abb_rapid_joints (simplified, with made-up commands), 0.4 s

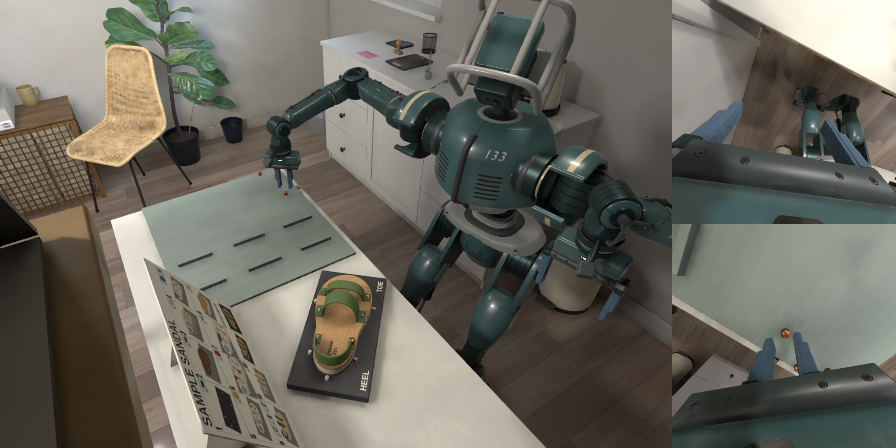R joints 80 105 -94 100 90 -76 -44, 279 -576 54, 0 0 -100, 64 -77 0, 26. L joints 105 90 -72 135 114 -113 50, 258 343 252, 0 0 -100, 0 -100 0, 110. Torso joints 351. Base. Camera 939 472 876, -50 -59 -63, -75 66 -2
T_ROB_R: MoveAbsJ [79.7,104.9,-94.0,100.4,90.3,-75.6,-44.2], v10, fine, tool0;
T_ROB_R: g_MoveTo 26.1;
T_ROB_L: MoveAbsJ [104.8,90.2,-72.0,134.8,114.2,-112.6,49.6], v10, fine, tool0;
T_ROB_L: g_MoveTo 110.0;
Set_torso [351.3];
Set_base [0.0,0.0,0.0];

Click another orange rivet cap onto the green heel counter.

T_ROB_R: MoveAbsJ [79.4,104.8,-94.3,100.1,90.2,-75.0,-44.4], v10, fine, tool0;
Set_base [0.1,0.0,0.0];
